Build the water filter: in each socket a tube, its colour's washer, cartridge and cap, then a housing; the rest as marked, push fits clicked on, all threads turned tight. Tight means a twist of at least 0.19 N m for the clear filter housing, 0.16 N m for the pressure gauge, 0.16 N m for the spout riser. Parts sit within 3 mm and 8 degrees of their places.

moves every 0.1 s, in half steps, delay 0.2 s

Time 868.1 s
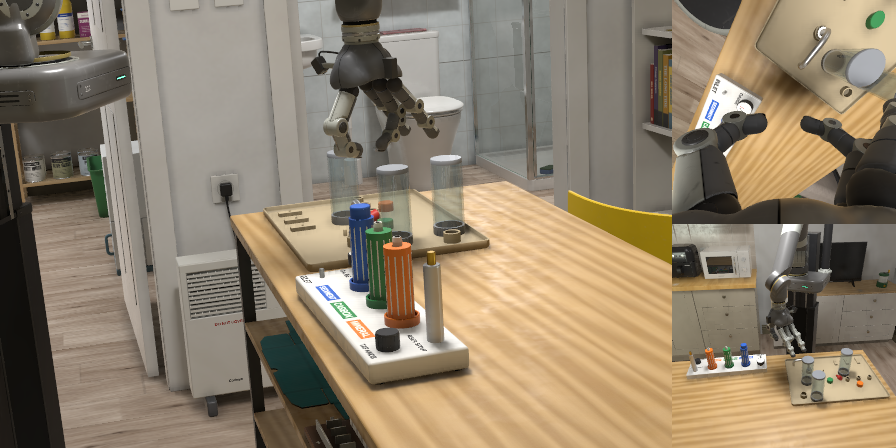C515 R510582698500600501573499569041t500467657i530624657m500531660r470625657e443441711

R513488619501532498500e486508569
R515498620501532498500e490516570
R514512617500530500500e496528569
R513536611500528500500e505542568
R511558600500526500500e515554565
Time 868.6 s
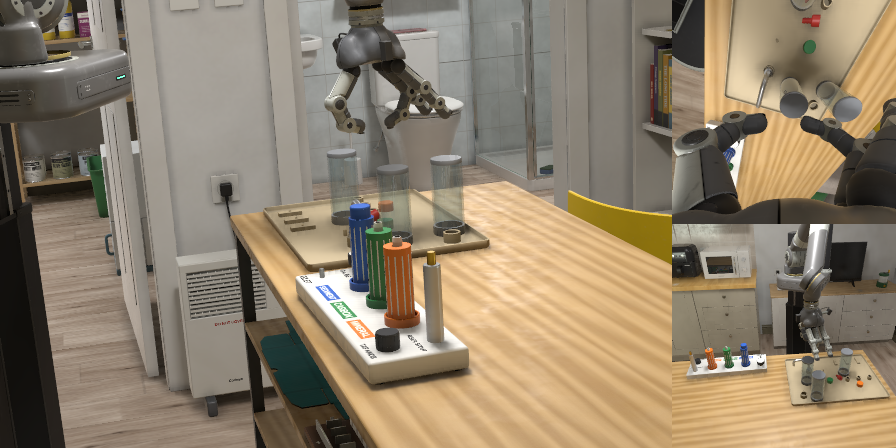C515 R513580731501600501590499544041t500467657i530624657m500531660r470625657e439445731

R508584579501526498500e524566559
R507600559501524498500
R505604537501518498500
R502596518503514499500
R501574503503510499500
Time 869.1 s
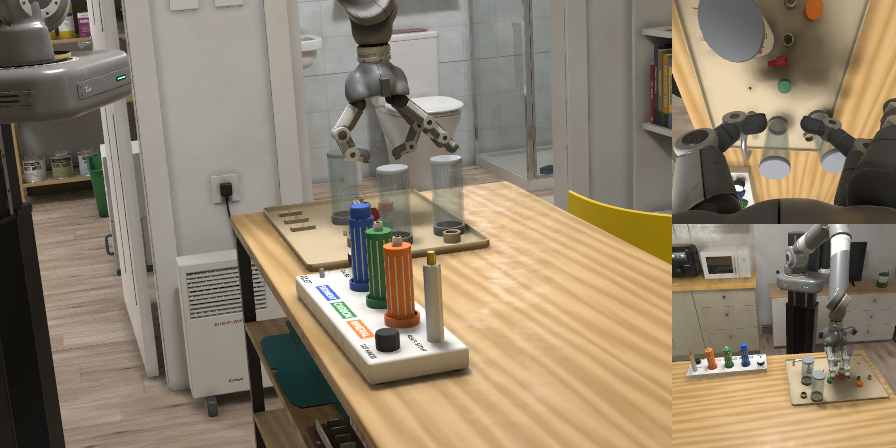C515 R515603751501600500598499522041t500467657i530624657m500531660r470625657e445464747

R501548498501506498500
R501522498
hold
R499500497
hold
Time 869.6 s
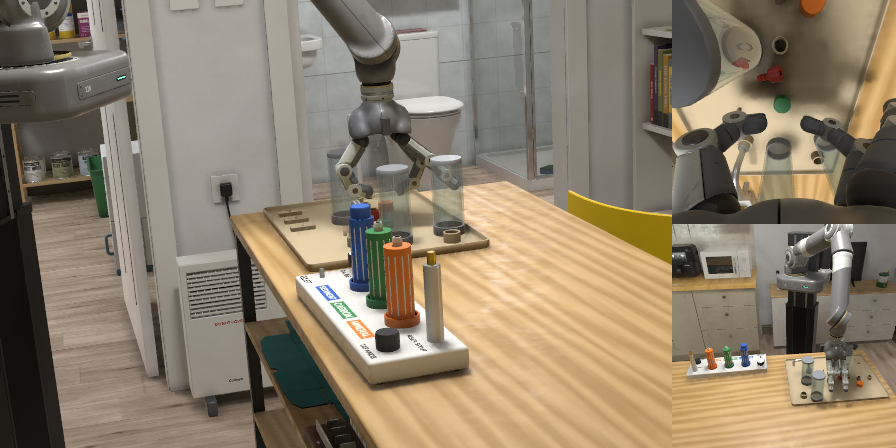C515 R516615752501600500599499516041t500467657i530624657m500531660r470625657e450471748

hold
R499518497
R501536496
R501546496
R500544500
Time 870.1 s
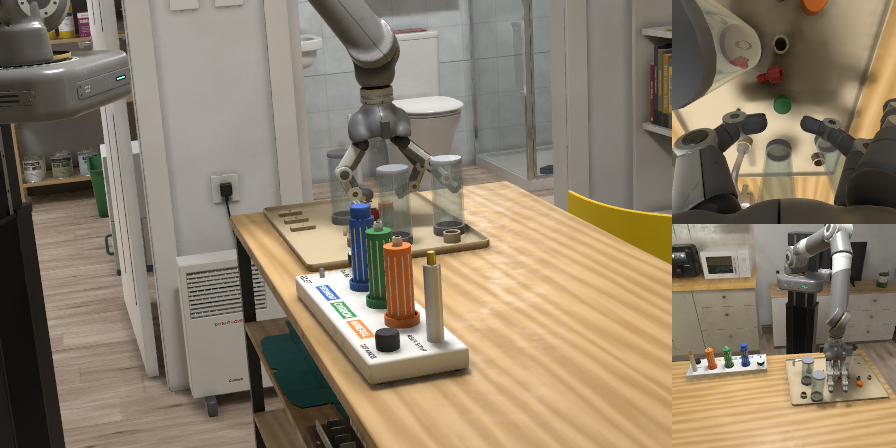C515 R515619752501600500599499516041t500467657i530624657m500531660r470625657e451474748

R497536501
R498524499
R501512498
hold
hold
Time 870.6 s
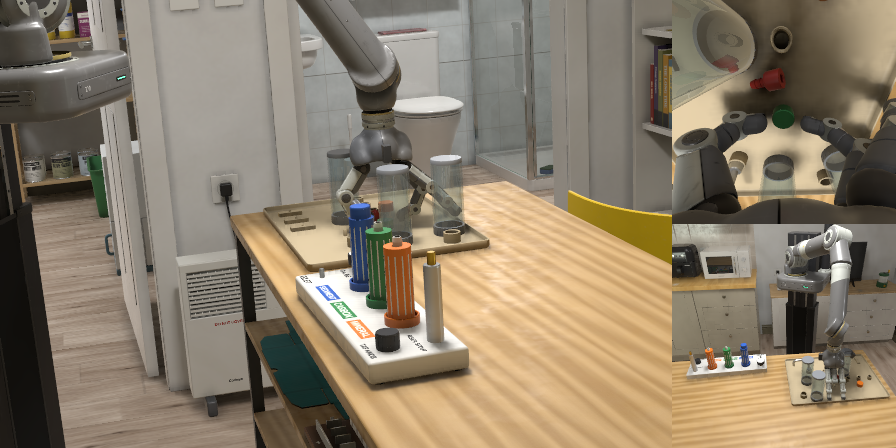C515 R515627751501600500599499516041t500467657i530624657m500531660r470625657e454480748

Rt500505500m500496500
Rt500506500m500495500
Rm500495500
Rm500495500
Rt500502500m500495500
Rt500502500m500495500
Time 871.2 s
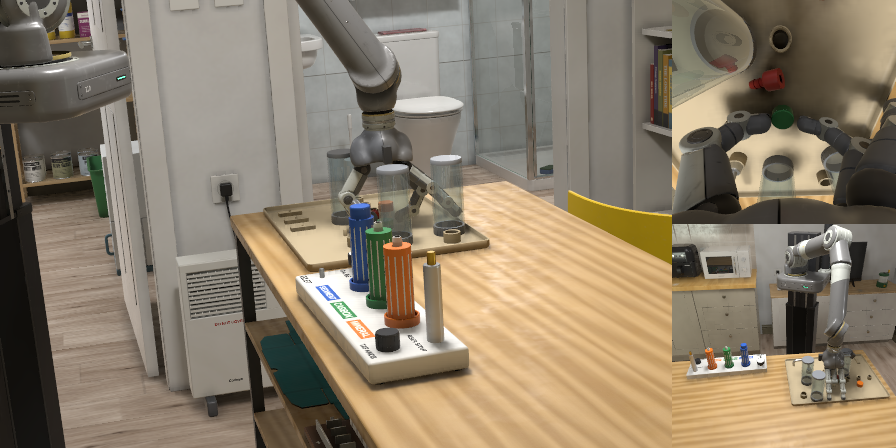C515 R515627751501600500599499516030t500472658i530624657m500525660r470625657e454480748

Rt500503500m500495500
Rt500504500m500495500
Rt500500499m500499499
Rt500501499i500497503m500496498r500496504
Ri500493506m500495497r500493506
Rt500503499i500493506m500495498r500493506
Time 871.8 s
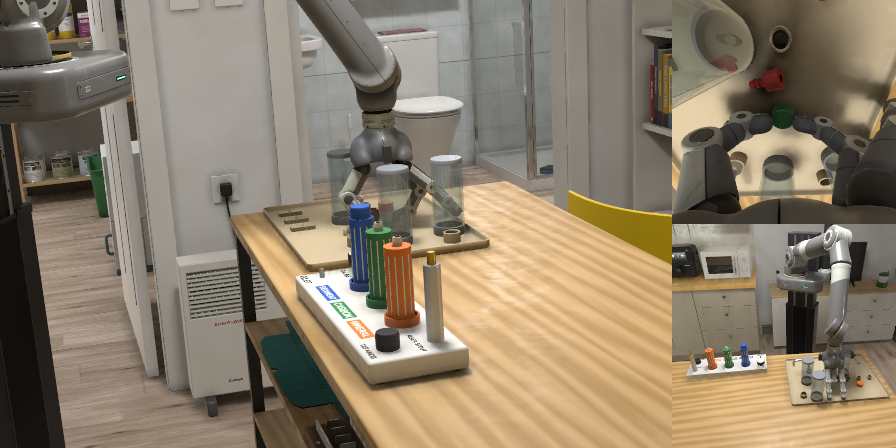C515 R515627751501600500599499516023t500474658i530624657m500520660r470624657e454480748

Ri500492506r500492506
Ri500492506r500492506
Rt500503499i500492506r500492506
R500500500i500492505r500492505
R500490500i500492505r500492505e491492506
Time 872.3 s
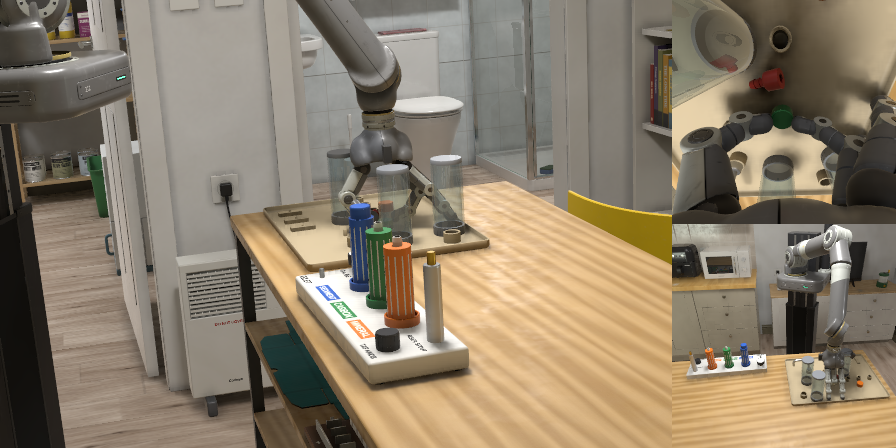C515 R515627751501600500599499516022t500474658i530612667m500520659r470612667e454480748

R498474499i500492505
R500450500t500503499i500492504m500495499r500494503
R500428500
R500404500
R498388499
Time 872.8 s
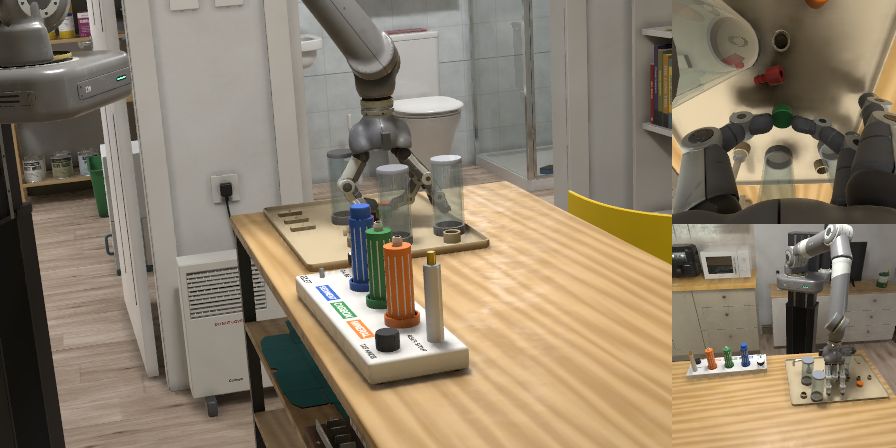C515 R515617752501600501599498516022t500474658i530601673m500519660r470602673e450472748

R498382499
R500384493e454434489
R500400471
R499420447
R498450415
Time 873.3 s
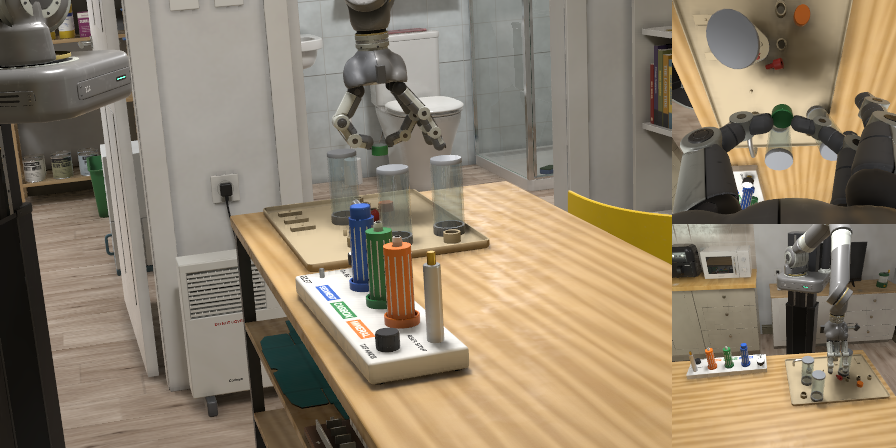C515 R515587749502600501599498517022t500474658i530600674m500519660r470601673e439453744

R496478392
R496498382
R496504382e517488452
R494506381499502502500e517492452
R494506381e520494448
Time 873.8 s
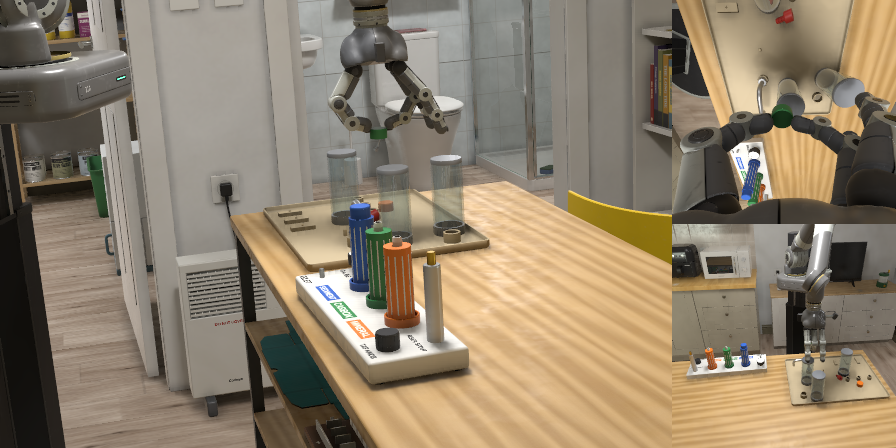C515 R514580721501600501599499516022t500474658i530600674m500519660r470601673e440445729

R495508380e519498445
R494508381e520500444
R494508381e520502444
R496506382
R496506382498502499500
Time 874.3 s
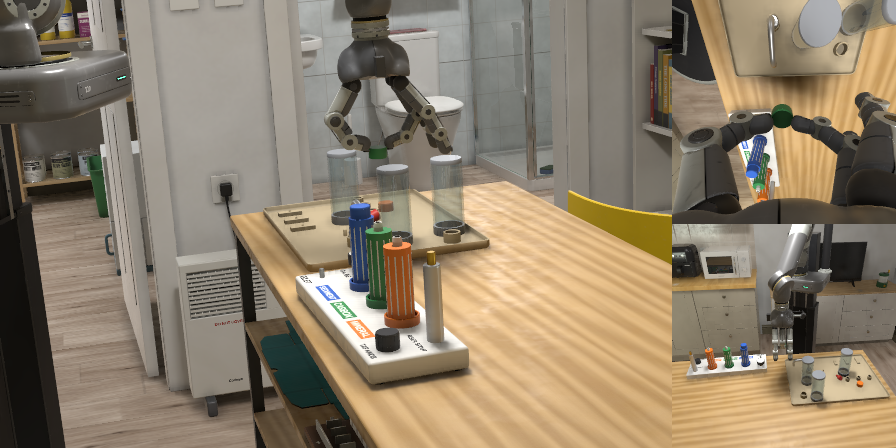C515 R513582688501600501599499516022t500474658i530600674m500519660r470601673e446445714

R494506381
R495506380
R495506380
R494508381e520524441
R495506384
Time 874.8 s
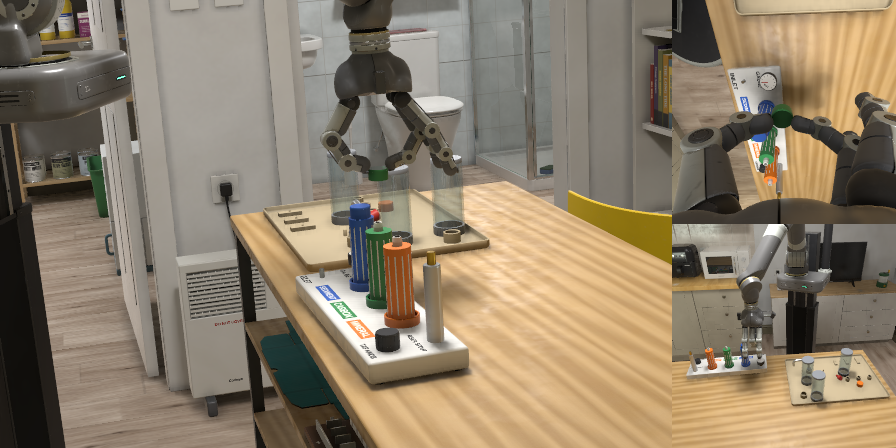C515 R511584654501600500599499515022t500474658i530600674m500519660r470601673e451448695

R495506391
R496504400497502501500
R496496423
R497486450500500500500
R499492476
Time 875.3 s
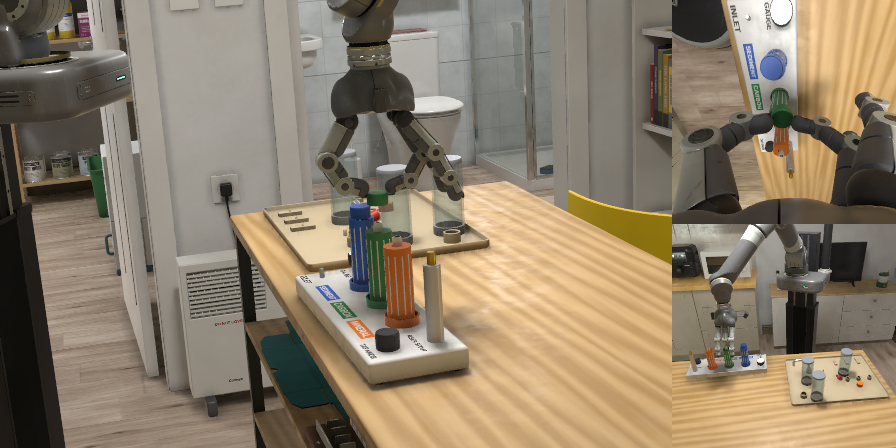C515 R510585626500600500599500514022t500474658i530600674m500519660r470601673e454454680

R500504493
R502512501
R502510501
R500506500
hold
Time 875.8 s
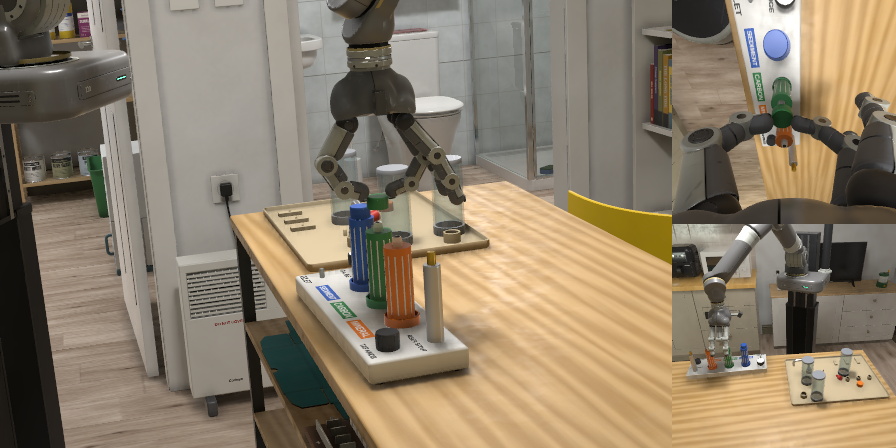C515 R510586623500600500599500515022t500474658i530600674m500519660r470601673e455455678

hold
hold
R497510501499500497500
R496522499
R497526498
R498524499
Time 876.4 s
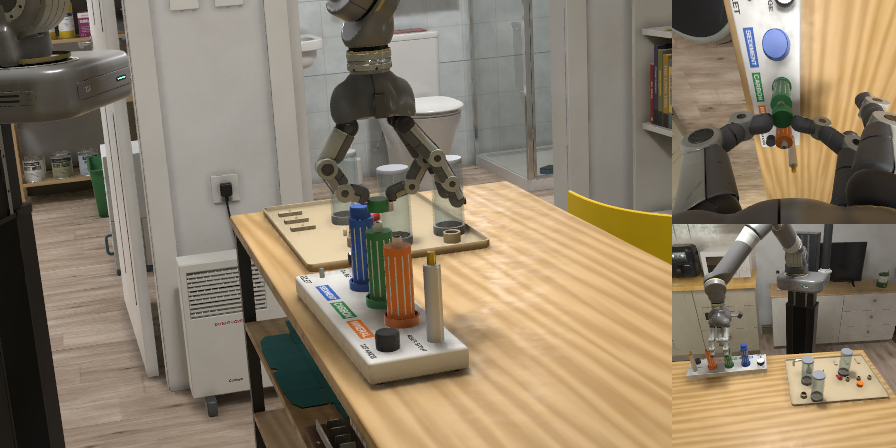C515 R510588623502600499599499515022t500474658i530600674m500519660r470601673e455456677

R500522500
R500518500
R500510500
hold
hold
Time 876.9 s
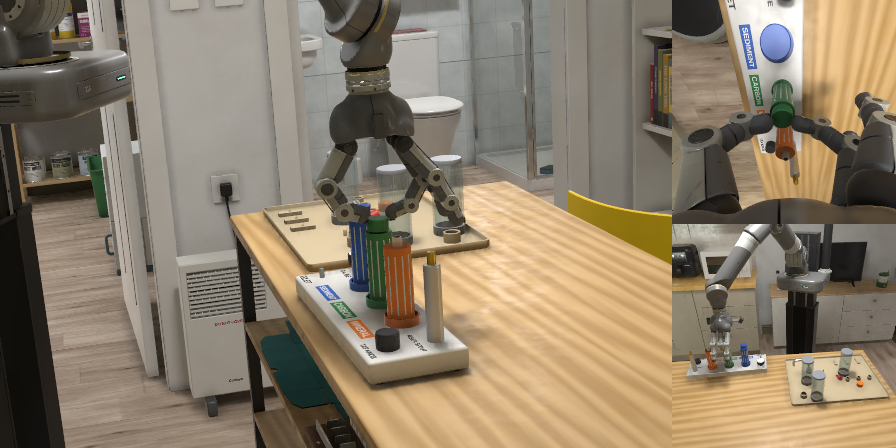C515 R510594623502600499599498515022t500474658i530600674m500519660r470601673e457459676

Rr500499501
R500500500t500501499m500498499r500499500
Rt500499500m500501500r500500499
Rt500498500m500502500r500501500
Rt500497500m500504500r500501500
Rt500495500m500505500
Rt500493500i500511494m500509500r500510494
Rt500496500i500518489r500516490
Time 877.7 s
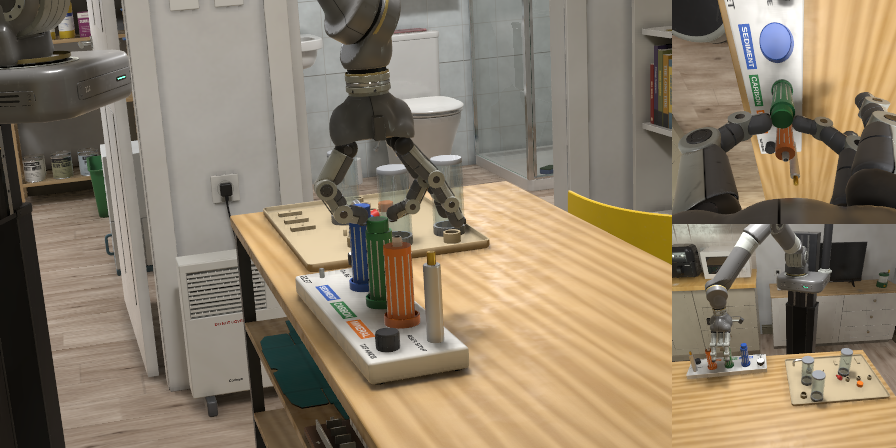C515 R510594623502600499599498515028t500471658i530600674m500523660r470601673e457459676

Ri500519488r500516489
R499496502i500513491r500513490
R501482503i500508494r500509493
R501474513m500501500r500506495
R502484537500504500500i500502498
